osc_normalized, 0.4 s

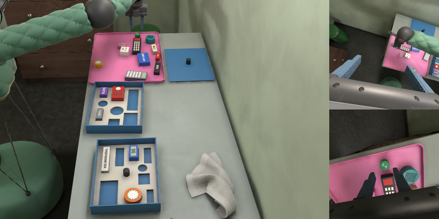R 769 283 71, -1 -1 -100, 100 -7 0, 44. L 583 387 478, 43 0 -90, 0 -100 0, 110. Base. Camera 659 -1447 966, 12 75 -65, 99 -14 2

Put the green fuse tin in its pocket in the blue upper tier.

[0.012, 0.033, -0.043, 0.000, 0.000, 0.000, 0.20, 0.001, -0.003, 0.000, 0.000, 0.000, 0.000, -1.00, 0.000, 0.000, 0.000]
